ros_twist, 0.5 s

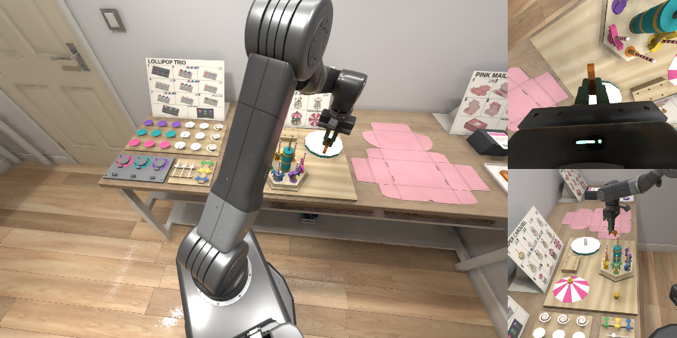R 306 -504 174, 1 0 -100, 76 65 0, 12. Camera -98 -32 685, 59 -24 -77, -38 -92 0

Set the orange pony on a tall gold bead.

twist: {linear: {x: 0.062, y: 0.066, z: 0.038}, angular: {x: 0.00, y: 0.00, z: 1.35}}
gripper: {position: 0.009}
